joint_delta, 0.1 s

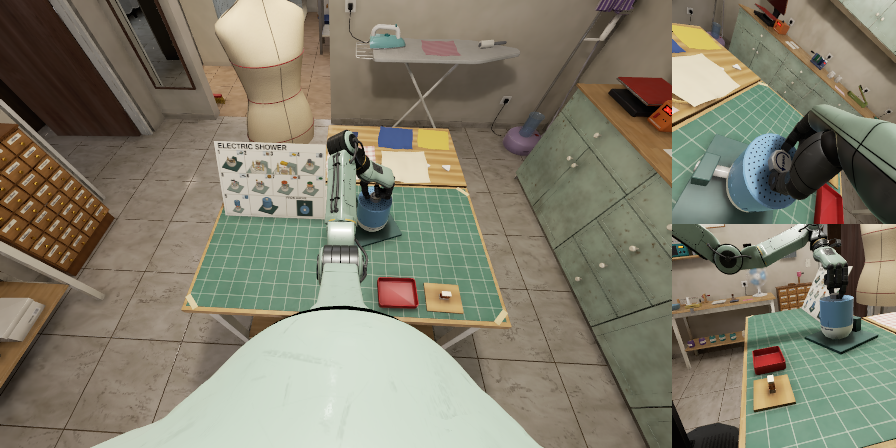R joints -1 40 69 -38 -103 76, 734 -108 1050, 0 0 -100, 9 -100 0, 23, tips 20 28 149, 20 86 150, 8 53 90, -14 48 80. Torso joints 780. Camera 103 3 1750, 58 3 -81, 5 -100 0

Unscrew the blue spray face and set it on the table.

R503483532508519451482t503534489i506465488m500499496r500500496
